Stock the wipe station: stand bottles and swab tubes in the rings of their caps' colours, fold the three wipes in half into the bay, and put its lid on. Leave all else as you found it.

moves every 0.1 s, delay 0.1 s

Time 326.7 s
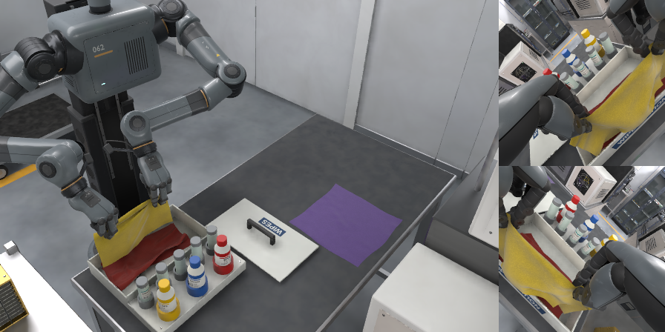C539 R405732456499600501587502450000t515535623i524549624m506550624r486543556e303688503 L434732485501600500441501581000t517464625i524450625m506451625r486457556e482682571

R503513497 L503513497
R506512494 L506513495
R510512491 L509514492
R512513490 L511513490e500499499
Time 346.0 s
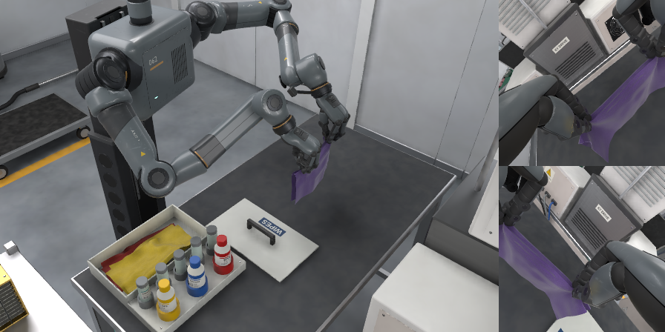C539 R535713502500600499593499462000t517536624i523547624m506546624r486542556e439700472 L559711537502600500427502569000t517463624i524452624m506455624r486457556e520653643

R493496505500499501500 L492496507
R497498503 L496498504
L499499501501500500500
L500500500
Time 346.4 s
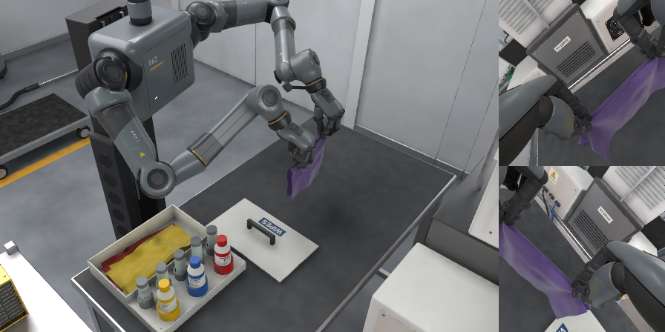C539 R533712504499600499593500463000t517536624i523547624m506546624r486542556e439701472 L557710539501600499426501568000t517463624i524452624m506455624r486457556e519652645

hold
hold
hold
hold
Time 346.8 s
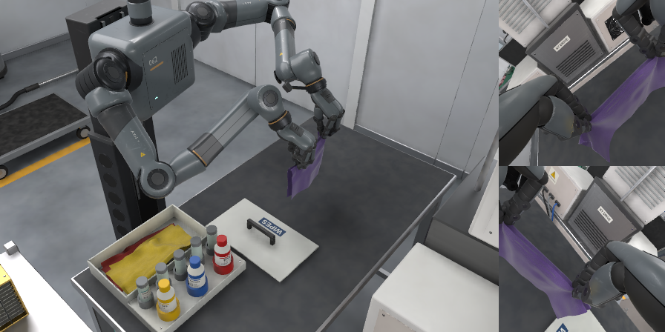C539 R533712504499600499593500463000t517536624i523547624m506546624r486542556e439701473 L557710539501600500427501568000t517463624i524452624m506455624r486457556e519652645

hold
hold
hold
hold
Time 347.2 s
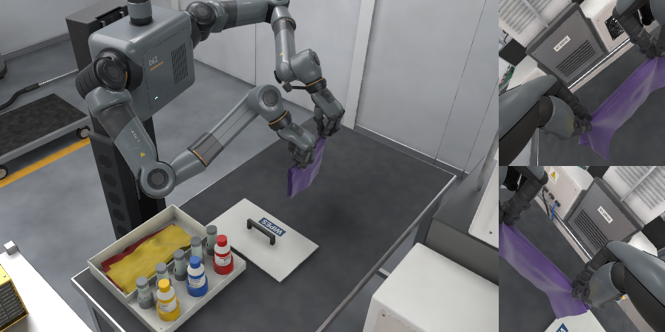C539 R533712504499600499593500463000t517536624i523547624m506546624r486542556e439701473 L557710539501600500427501568000t517463624i524452624m506455624r486457556e519652645

hold
hold
hold
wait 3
B495500494
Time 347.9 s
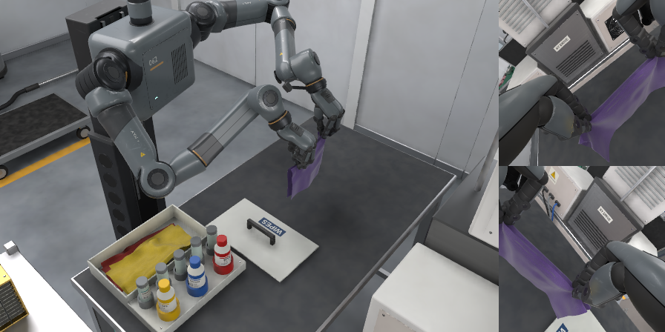C539 R533712504499600499593500463000t517536624i523547624m506546624r486542556e439701473 L557710539501600500427501568000t517463624i524452624m506455624r486457556e519652645

B484500480
L498499499 B469501463
R494497499 B457502453
B449502447
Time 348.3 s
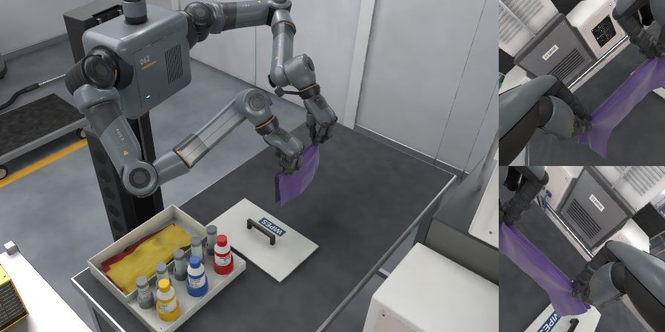C539 R516713496498600499588501453000t517536624i523547624m506546624r486542556e417701476 L544711528501600500435500576000t516463624i524452624m506454624r486457556e517652638

L495496502 B447502444
B449502444
R503502500500500500500 B455501449
R503502499 L503502499 B466500462
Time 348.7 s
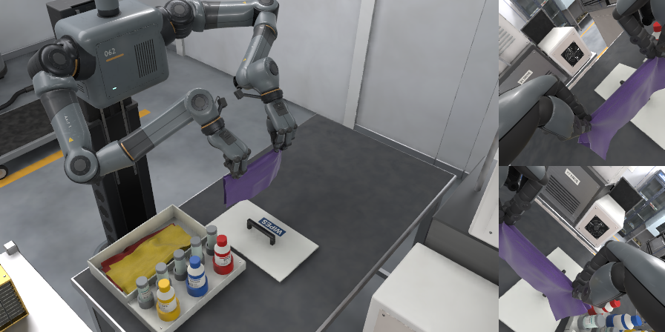C539 R485712492499600499580500439000t517536624i523547624m506546624r486542556e390701486 L517709520502600500447501585000t516463624i524452624m506454624r486457556e511652632

B480500478
L503501500
R505502499 L505503500
hold
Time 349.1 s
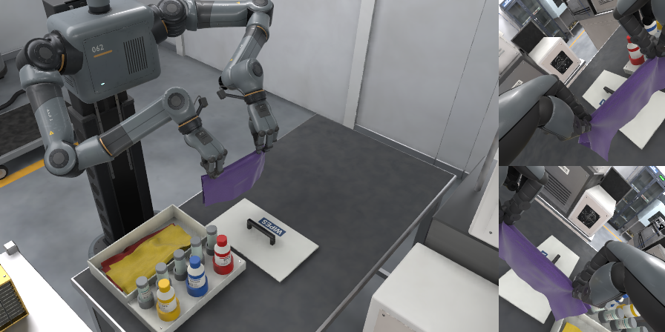C539 R475712493500600499576500435000t517536624i523547624m506546624r486542556e376701493 L509709519502600500452501588000t516463624i524452624m506454624r486457556e507652631

hold
hold
hold
hold
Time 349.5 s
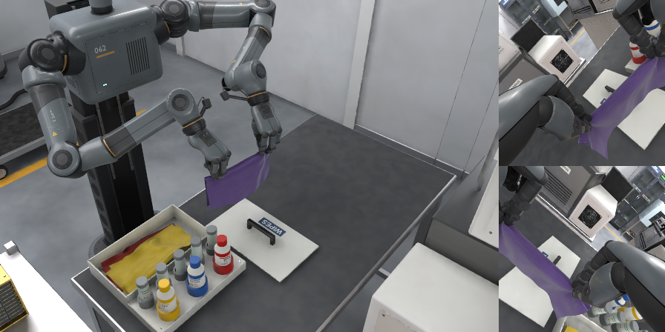C539 R475712492499600499576500435000t517536624i523547624m506546624r486542556e376701493 L509710518501600500452501588000t516463624i524452624m506454624r486457556e507652630

hold
hold
hold
hold
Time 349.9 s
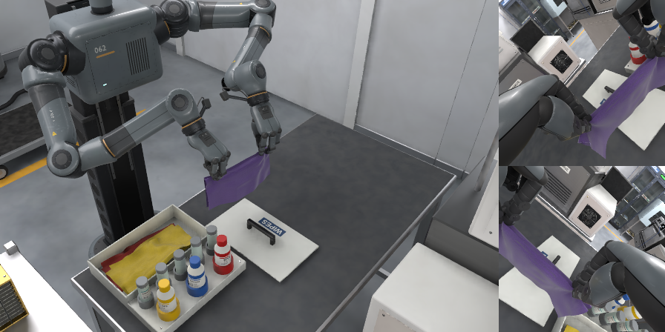C539 R475712492499600499576500435000t517536624i523547624m506546624r486542556e375701493 L509710518501600500452501588000t516463624i524452624m506454624r486457556e507652630

hold
hold
hold
hold
